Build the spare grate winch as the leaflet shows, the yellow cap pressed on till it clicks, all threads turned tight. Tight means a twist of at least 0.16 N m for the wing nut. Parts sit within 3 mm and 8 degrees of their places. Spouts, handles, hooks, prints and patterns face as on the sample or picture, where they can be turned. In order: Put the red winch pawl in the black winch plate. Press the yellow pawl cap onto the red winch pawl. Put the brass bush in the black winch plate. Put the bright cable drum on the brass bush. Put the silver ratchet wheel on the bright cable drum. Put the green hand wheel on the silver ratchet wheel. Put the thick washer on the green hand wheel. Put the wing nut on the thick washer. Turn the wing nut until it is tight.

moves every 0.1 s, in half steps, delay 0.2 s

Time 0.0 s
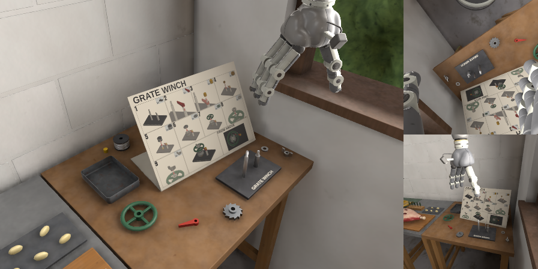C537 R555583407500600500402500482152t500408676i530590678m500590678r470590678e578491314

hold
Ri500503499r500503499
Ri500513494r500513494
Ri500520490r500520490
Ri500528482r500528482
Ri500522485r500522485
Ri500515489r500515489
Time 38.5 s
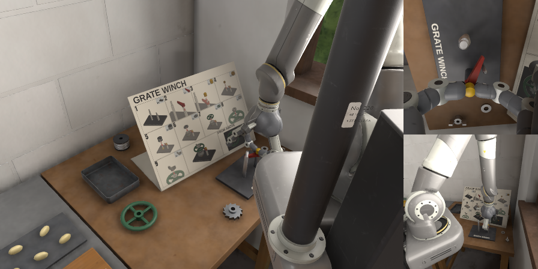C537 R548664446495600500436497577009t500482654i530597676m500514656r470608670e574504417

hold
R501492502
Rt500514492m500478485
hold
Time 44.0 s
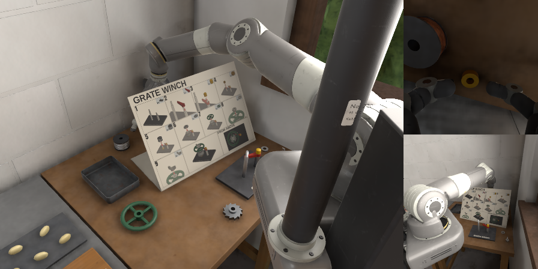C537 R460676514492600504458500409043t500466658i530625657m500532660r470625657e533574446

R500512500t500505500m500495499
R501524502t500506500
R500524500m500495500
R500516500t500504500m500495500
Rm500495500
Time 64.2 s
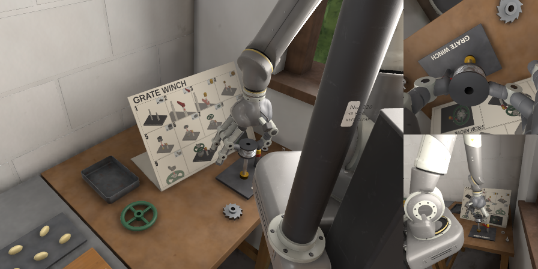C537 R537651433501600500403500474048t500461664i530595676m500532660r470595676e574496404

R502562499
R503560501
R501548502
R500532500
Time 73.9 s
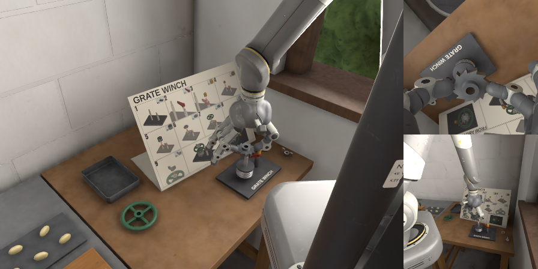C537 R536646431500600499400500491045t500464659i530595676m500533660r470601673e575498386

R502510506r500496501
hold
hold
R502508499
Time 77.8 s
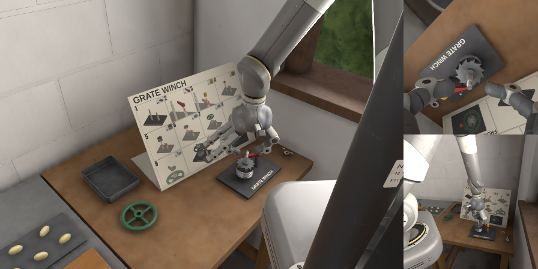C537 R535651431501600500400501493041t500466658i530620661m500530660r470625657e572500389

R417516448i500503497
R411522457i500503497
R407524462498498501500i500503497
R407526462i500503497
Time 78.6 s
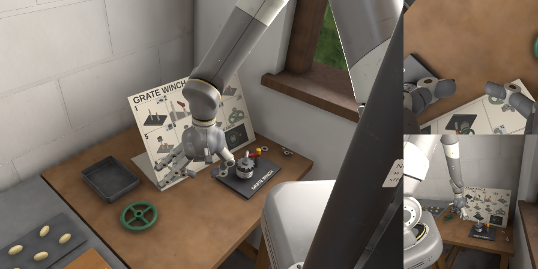C537 R499659410501600500400501492040t500467658i530616664m500530660r470625657e545508390

R407528462
R409528462501498502500i500505496
R413526464i500504496
R417526467499498503500
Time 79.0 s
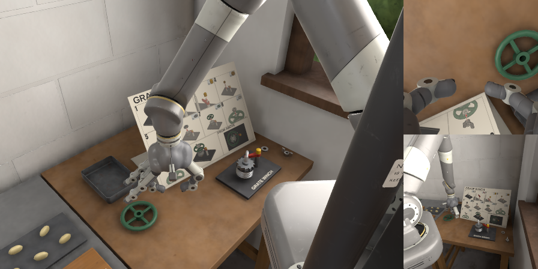C537 R478665402502600500400502491040t500467658i530621661m500530660r470625657e530516389

R433528473i500504496
R452530479
R473526489
R491520497
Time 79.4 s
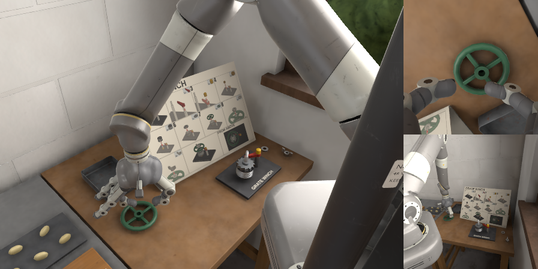C537 R461672395501600500401501490040t500467658i530621661m500530660r470625657e519524388

R498510501
hold
hold
R503510498t500505500i500503497m500496500
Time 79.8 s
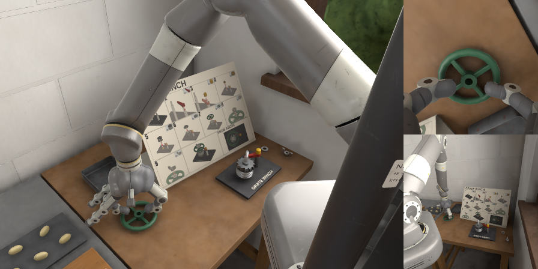C537 R458675394501600500401501490040t500467658i530621660m500530660r470625657e517527388

R504520499500498500500m500495500
R504520499t500505500
R500512500t500504500m500495500
R502508499m500496500
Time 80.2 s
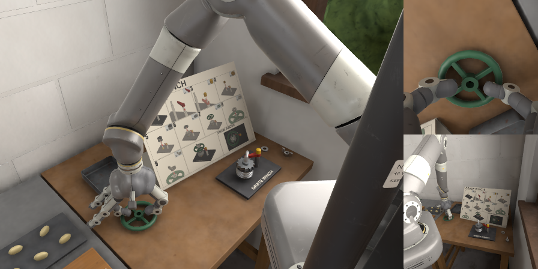C537 R459678394501600500401501489032t500471658i530620661m500527660r470625657e516528388

Rt500503500m500496500
Rt500503500m500496501
Rt500503500m500496501
Rt500499501m500500501
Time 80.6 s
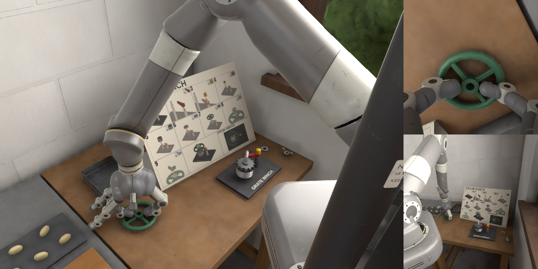C537 R459678394501600500401501489025t500474658i530620661m500522659r470625657e515529388

Rt500504498i500503497m500493496r500498502
Rt500509495i500499501m500484491r500495505
Rt500514493i500496504m500478487r500491508
Ri500493505m500479489r500491507
Rt500515493i500493506m500478489r500492506
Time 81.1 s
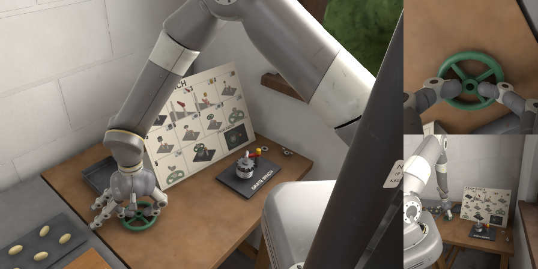C537 R459679394501600500401501489021t500475657i530619662m500520659r470623658e515529388

Ri500492505r500492506
Ri500492505r500492505
Ri500496503r500492505
R502504499
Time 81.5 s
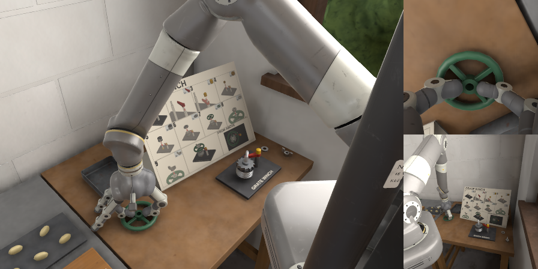C537 R459678394500600500401500489019t500476657i530610669m500519659r470612667e515529388

R502492499m500479488r500493504
R504476499501502497500r500492504
R516458502502508499500
R533450502500514500500m500478487r500494503
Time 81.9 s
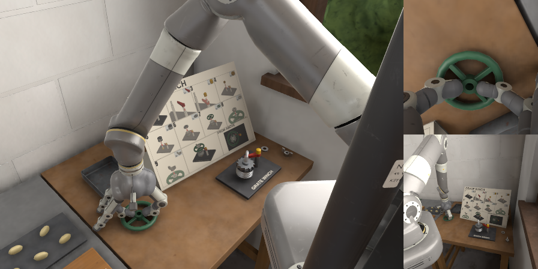C537 R459677394500600500401500489018t500477658i530608670m500518660r470605672e517527388

R555452504500524500500r500494503
R571460505499534498500
R574464510499536498500
R572464514499536498500
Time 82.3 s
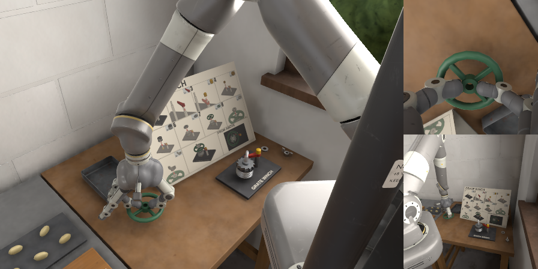C537 R468667395500600500400500504018t500477658i530608670m500518660r470597676e526516385

R569462521502538499500
R566462526502538499500
R564466527499536498500
R563470530499536498500
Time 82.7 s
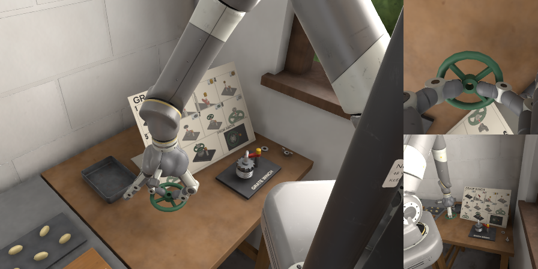C537 R484659398500600501405500532018t500477658i530608670m500518660r470595676e537506381

R561474534499536498500
R560476535499538498500
R559478537500538500500
R556478540500536500500
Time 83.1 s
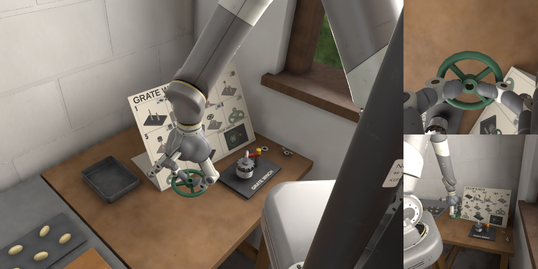C537 R498653405500600500418500557018t500477658i530608670m500518660r470595676e546501379

R555478542500536500500
R555480542502536499500
R555480542501536497500
R555478542499538498500
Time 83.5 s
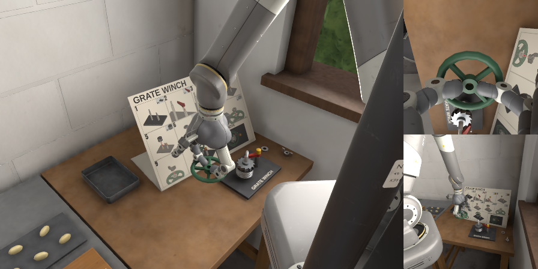C537 R509649413500600500435500576018t500477658i530608670m500518660r470595676e552498378

R557480541500536500500
R560484542500536500500
R558490540500536500500
R556496540502536499500
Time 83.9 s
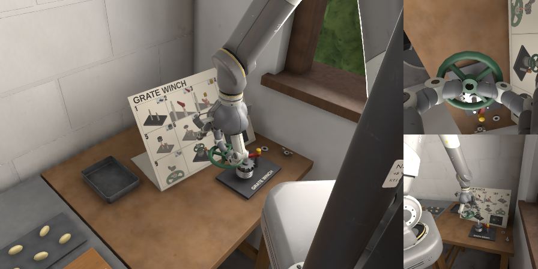C537 R523644423500600500463500593018t500477658i530608670m500518660r470595676e560496377

R550504534502530499500
R541508528500524500500
R525512519500516500500
R512512511502508499500
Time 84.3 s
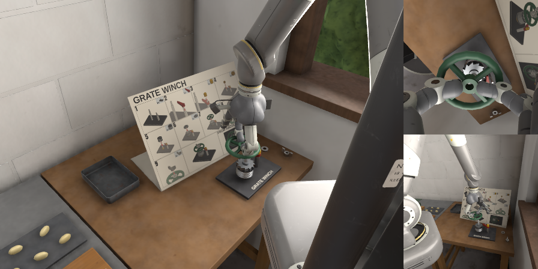C537 R535644431500600500487500599018t500477658i530608670m500518660r470595676e563496379

hold
R502500499
hold
hold
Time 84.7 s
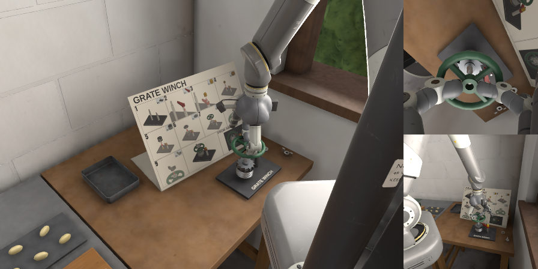C537 R537646434500600500493500600018t500477658i530608670m500518660r470595676e562497381

R498506501499504498500
R497512499497506499500
R500520500
R500526500500502500500
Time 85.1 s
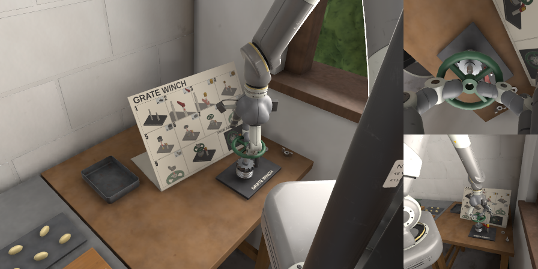C537 R537647434501600500495500600018t500477658i530608670m500518660r470595676e561498382

R500530500
R499530498
R502528499
R502524499
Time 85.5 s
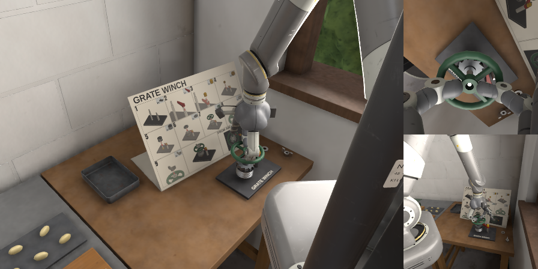C537 R537653434501600499496501600018t500477658i530608670m500518660r470595676e559501387

R500518500
R500512500
R502506499
hold
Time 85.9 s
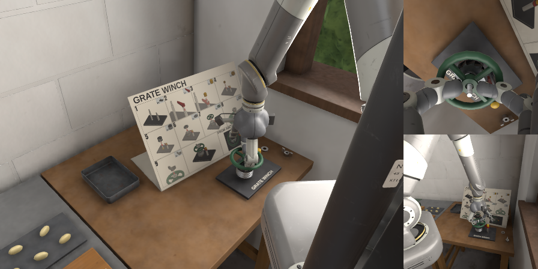C537 R537658434501600499496501600018t500477658i530608670m500518660r470595676e558503390

hold
hold
Rt500507497m500488494
Rt500500499m500499500
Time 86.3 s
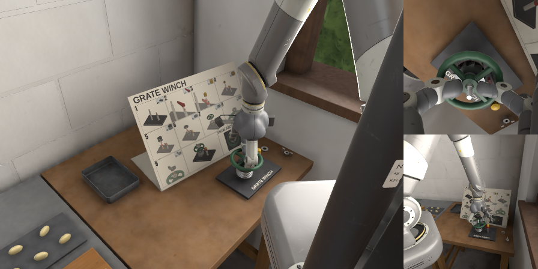C537 R537659434501600499496501600018t500477658i530608670m500518660r470595676e558504390

Rt500498500m500501500
R500500500t500497500m500503500
Rt500496500m500504500
Rt500493500i500505497m500508500r500508496
Rt500495500i500511492m500506500r500517491
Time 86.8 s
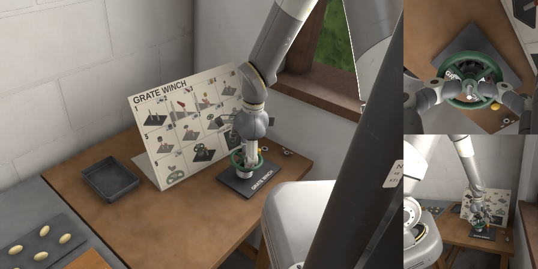C537 R537658434501600499496501600021t500475657i530608670m500520660r470595676e558503390

Rt500498500i500511492r500523486
R500496500t500499500i500511491m500503500r500519487
R500486500t500497500m500504500
R503476501t500497501i500506495r500508493
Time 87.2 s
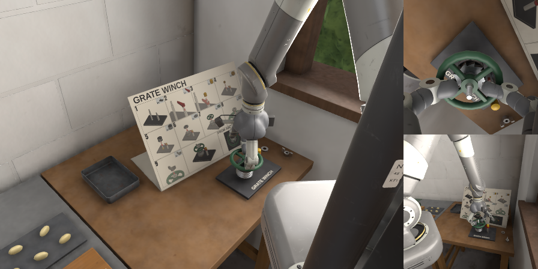C537 R537659434501600499496501600033t500470657i530617664m500527660r470613666e558503390

R508468502501500502500t500498501
R518466505499500503500r500504497
R544480519499500506500i500501499
R565498536499500510500
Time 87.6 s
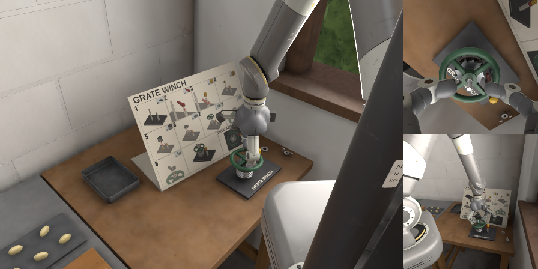C537 R539653434500600500496500600039t500468658i530624658m500530660r470623658e562500385

R574512556501500512500
R571524570501500512500
R566538573499502513500
R558550572501502512500
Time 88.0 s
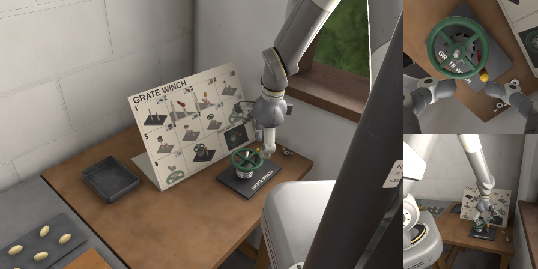C537 R550652441494600500496500600039t500468658i530624657m500530660r470625657e571501389

R545556566502500511500
R524558561501500509500
R502550557500498507500
R488538554502496506500
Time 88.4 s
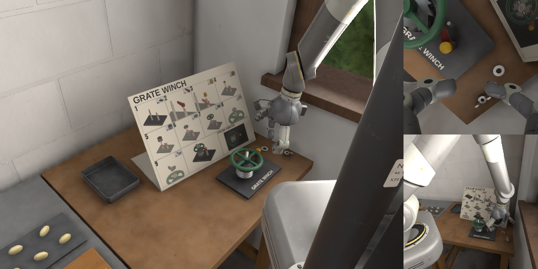C537 R563663457486599499496500600039t500468658i530625657m500530660r470625657e584512404

R484532544502496503500
R486530533501498502500
R490526521
R497520509
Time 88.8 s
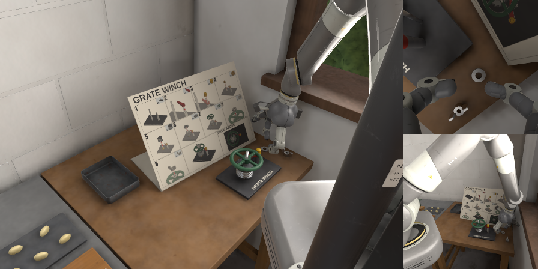C537 R561673469481598498494501600039t500468658i530625657m500530660r470625657e587526415

R501510502
R500502500
hold
hold
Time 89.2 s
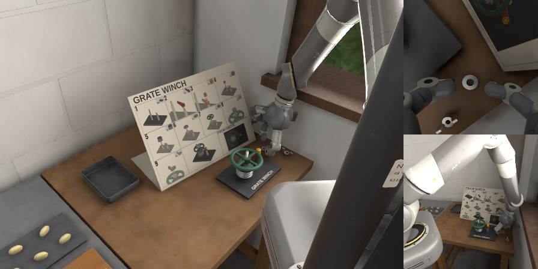C537 R561677472481598498493500600039t500468658i530625657m500530660r470625657e587528417

R500510500t500505500m500496500
R500518500t500506500m500495500
R498518501m500495500
R498512501m500495500
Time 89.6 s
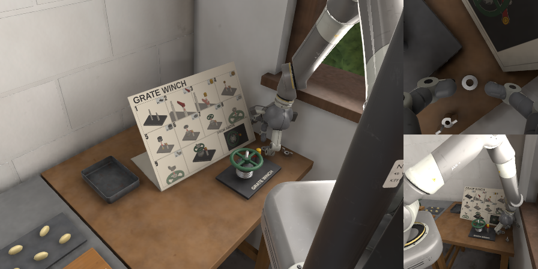C537 R560678471481598499494500600036t500469658i530625657m500529660r470625657e587530418

Rt500502500m500495500
Rt500502500m500495500
R502500499500498500500t500503500m500495500
Rt500503500m500495500
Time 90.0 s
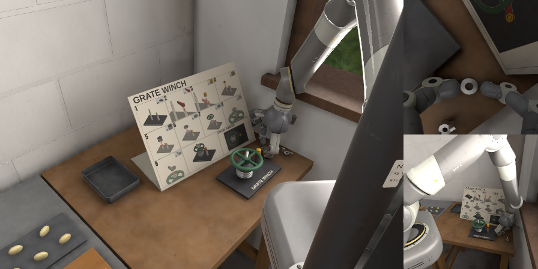C537 R560680472481598499494500600026t500473658i530625657m500523660r470625657e587531419

Rt500504500m500495500
Rt500504500m500495500
Rt500500499m500499499
R500502500t500501498i500497502m500496498r500499501
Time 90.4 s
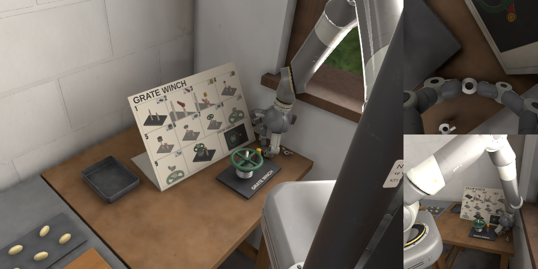C537 R560680472481598499493500600018t500476658i530625657m500518660r470625657e587531419

Rt500502498i500494505m500495497r500496504
Rt500503499i500493506m500495498r500494505
Rt500504499i500492506m500494498r500493506
R500498500i500492506r500492506
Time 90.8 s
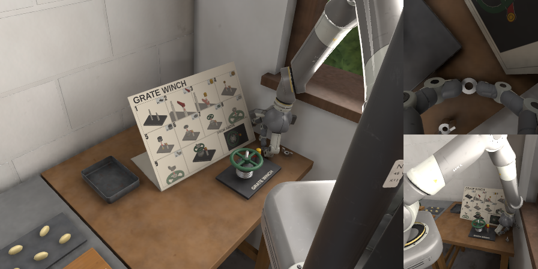C537 R560680472481598499493500600018t500476658i530621660m500517660r470623659e587531419

R500488500t500505498i500492506m500492497r500492506
R500476500t500504498i500492505m500494497r500492506
R505466497t500503498i500492505m500496498r500493505
R510462491i500495503r500497502
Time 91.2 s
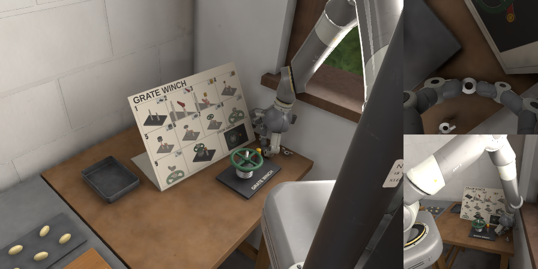C537 R560678472481598499493500600018t500476658i530612667m500517660r470613666e587529417

R519464485502498499500r500501499
R523470477502496499500t500503499r500502498
R526474470501494497500i500501499r500501499
R523472466502490496500r500499501
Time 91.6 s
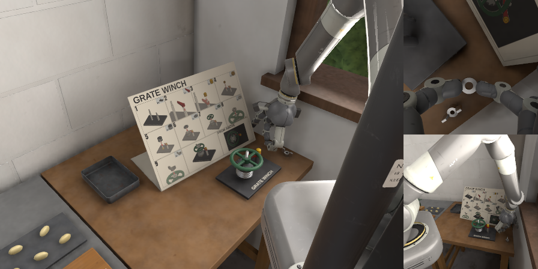C537 R564671469481598500492499600018t500476658i530606671m500517660r470610669e589522412

R504464456501484497500r500497502
R483456449501476497500
R465454451499470498500m500495498r500499500
R453456459497466499500t500504498i500497502r500498501
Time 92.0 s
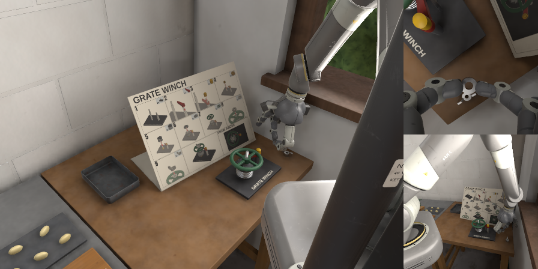C537 R566663460483599499482498598016t500477658i530606670m500517660r470609669e589513404

R449460464497464499500i500494503m500494497r500496502
R450466461496464498500t500505498i500492504m500493497r500493504
R448470455496464501500i500492504r500493504
R443474451497464502500m500492496r500493503
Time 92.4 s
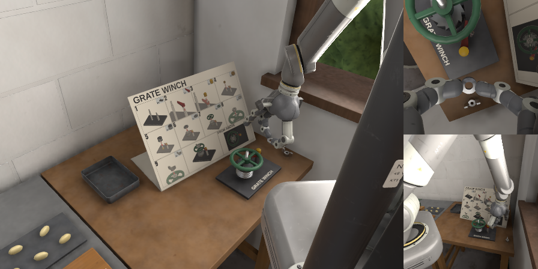C537 R557655452485599495460498592016t500477658i530604671m500516660r470606671e586508399

R445476450497464502500t500505497i500496502r500495502
R448478451496466501500r500495502e493488486
R455484458497472502500e495492489
R467494465497480502500
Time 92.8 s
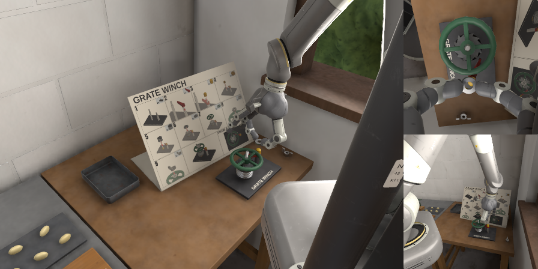C537 R544648440487598489434500575016t500477658i530596675m500516660r470597675e582503393

R477502477497488502500
R486508490498494501500t500505498i500499501m500493497
R495508496t500503498i500501500m500496498r500501500
Ri500505498r500505498
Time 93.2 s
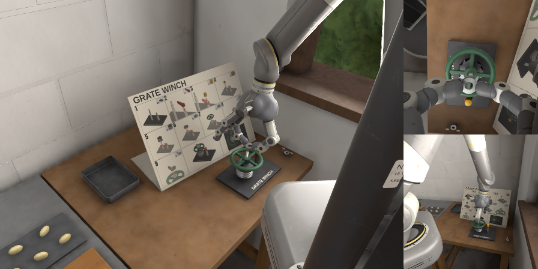C537 R537647433488598485424501565016t500477658i530596675m500516660r470595676e580503392

Ri500507496r500508496
Ri500508496r500508496
Rt500502499i500506496r500507496
R500506500
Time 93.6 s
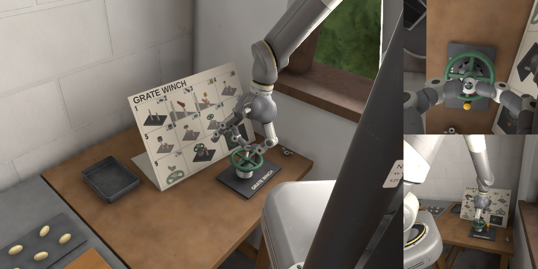C537 R537648433488598485424501565016t500477658i530600673m500517660r470601674e580503393

R498514501i500503498r500503498
R498520501500498500500
R501522502
R503522501
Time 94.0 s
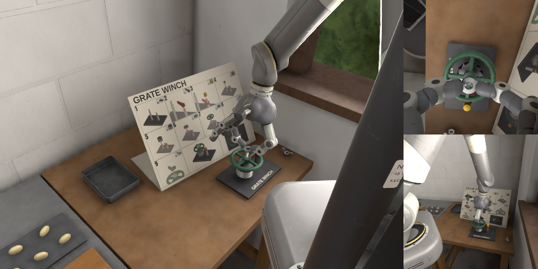C537 R537650433488598485424501564016t500477658i530606670m500517660r470606670e580504395

R502520499
R500518500
R500514500
R500508500
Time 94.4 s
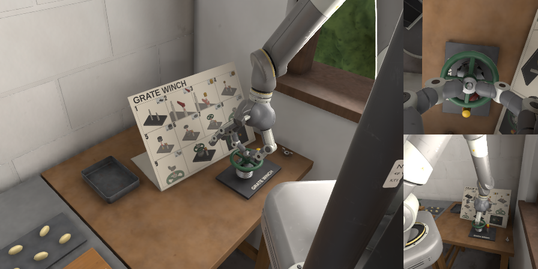C537 R537655433488598485423501564016t500477658i530607670m500517660r470607670e579507398

hold
hold
hold
Rt500501499m500498499
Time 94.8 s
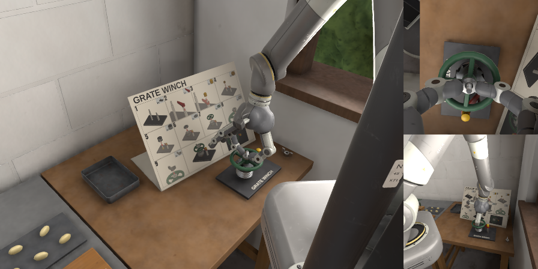C537 R537656433488598485423501564016t500477658i530607670m500517660r470607670e579507399

R500498500t500500499m500499500
Rt500498500m500502500
Rt500497500m500503500
Rt500495500i500501499m500506500r500501499
Rt500495500i500509494m500509500r500509494
